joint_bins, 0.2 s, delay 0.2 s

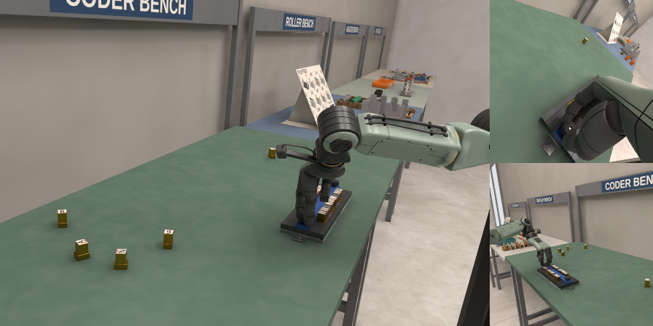R joints 26 8 88 -37 -103 98, 409 -301 910, 1 0 -100, -65 -76 0, 16, tips 15 39 148, 31 73 150, 8 75 149, -13 52 68. Torso joints 825. Base. Camera 1103 350 1323, -59 -75 -31, -80 59 9

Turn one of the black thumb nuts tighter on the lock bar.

128 129 127 128 128 129 1 128 128 128 128 128 128 128 128 128 128 128 128 128 128 128 128
